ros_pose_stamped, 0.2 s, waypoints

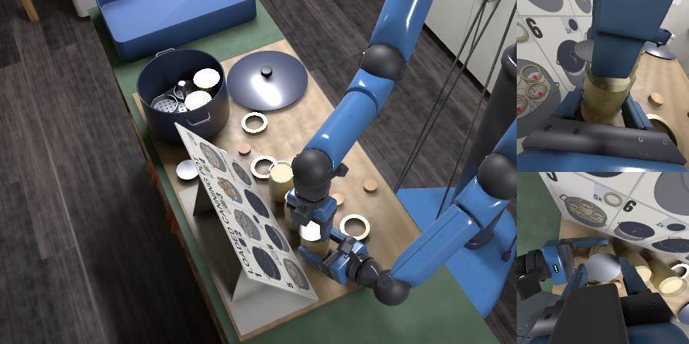R 579 62 135, 0 0 -100, 42 -91 0, 62. L 567 61 51, 25 -91 -32, -96 -26 1, 68. Base. Camera 934 607 1288, -23 -52 -82, -87 49 -6
right_pose: {position: {x: 0.5788, y: 0.0616, z: 0.1346}, orientation: {x: -0.977, y: -0.216, z: 0.000, w: 0.002}}
right_gripper: {position: 0.0618}
left_pose: {position: {x: 0.5666, y: 0.0605, z: 0.0507}, orientation: {x: 0.647, y: -0.493, z: 0.461, w: 0.355}}
left_gripper: {position: 0.0677}
base: {forward: 0.0000, left: 0.0000, turn_left: 0.000}

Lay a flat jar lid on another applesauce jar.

right_pose: {position: {x: 0.5694, y: 0.0589, z: 0.1222}, orientation: {x: -0.977, y: -0.215, z: 0.000, w: 0.002}}
right_gripper: {position: 0.0569}
left_pose: {position: {x: 0.5665, y: 0.0604, z: 0.0503}, orientation: {x: 0.647, y: -0.492, z: 0.461, w: 0.355}}
left_gripper: {position: 0.0578}
base: {forward: 0.0002, left: 0.0000, turn_left: 0.000}
